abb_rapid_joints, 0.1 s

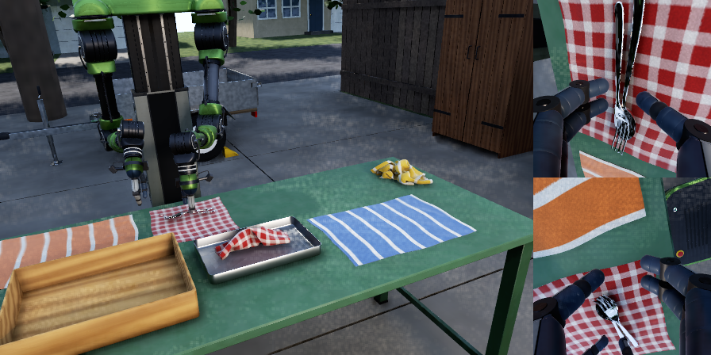R joints -11 -11 124 -15 -77 -157, 441 -177 83, 0 0 -100, -98 22 0, 37, tips 0 -27 146, 12 27 147, -12 27 147. L joints -28 20 84 -7 -87 -155, 510 -20 49, -38 -1 -93, 93 -4 -38, 28, tips 0 23 145, 12 -22 146, -12 -21 147. Torso joints 638. Base. Camera 1804 -194 673, -87 31 -39, 36 93 -5
T_ROB_R: MoveAbsJ [-11.4,-10.8,124.5,-15.4,-76.5,-157.4], vmax, fine, tool0;
T_ROB_R: g_MoveTo 36.9;
T_ROB_R: Set_thumb [0.0,-27.3,145.9];
T_ROB_R: Set_index [11.5,26.7,146.7];
T_ROB_R: Set_middle [-11.5,26.7,147.1];
T_ROB_L: MoveAbsJ [-27.7,19.8,83.7,-6.5,-86.7,-154.5], vmax, fine, tool0;
T_ROB_L: g_MoveTo 27.6;
T_ROB_L: Set_thumb [0.0,23.1,145.4];
T_ROB_L: Set_index [11.5,-21.7,146.3];
T_ROB_L: Set_middle [-11.5,-21.5,146.7];
Set_torso [637.5];
Set_base [0.0,0.0,0.0];

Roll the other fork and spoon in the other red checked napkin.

T_ROB_R: Set_thumb [0.0,-26.6,145.8];
T_ROB_R: Set_index [11.5,26.9,146.7];
T_ROB_R: Set_middle [-11.5,26.9,147.1];
T_ROB_L: MoveAbsJ [-28.1,18.3,88.5,-8.5,-87.7,-154.3], vmax, fine, tool0;
T_ROB_L: g_MoveTo 32.4;
T_ROB_L: Set_thumb [0.0,24.9,145.3];
T_ROB_L: Set_index [11.5,-24.2,146.3];
T_ROB_L: Set_middle [-11.5,-24.1,146.8];
Set_base [-0.1,-0.1,0.0];
